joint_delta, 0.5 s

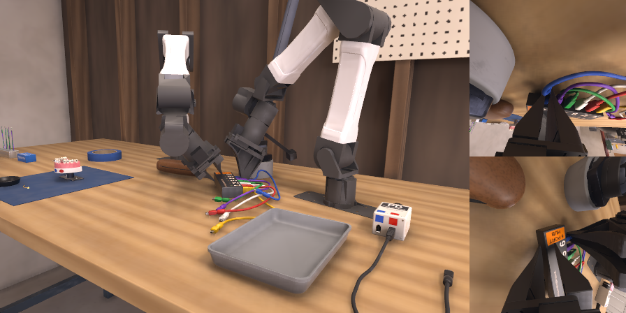R joints 54 35 91 68 52 -14, 163 9 29, -61 20 -76, -67 37 64, 23. L joints 90 -10 139 34 115 54, 97 53 15, 42 -26 -87, 54 84 1, 8. Camera 702 633 226, -69 -71 -18, -72 69 2

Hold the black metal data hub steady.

R501501499495511497511 L484507487511480492492
